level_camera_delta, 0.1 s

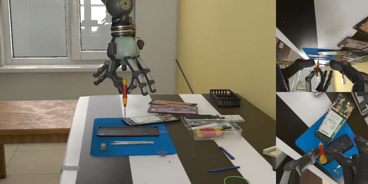R -36 246 1128, 6 100 -5, 84 -8 -53, 6, tips 0 -13 144, 23 78 145, 0 10 146, -23 78 145. L -35 266 1324, 4 70 -71, 100 0 6, 29, tips 0 25 129, 23 -102 129, 0 -22 131, -23 -103 129. Base. Camera 1051, 0 22 97, 100 0 0

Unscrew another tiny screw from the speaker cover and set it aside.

R500499500500559500494t500519491i500500499m500471484r500500500 L500500500500500500501t500501500i500500500m500500500r500501501
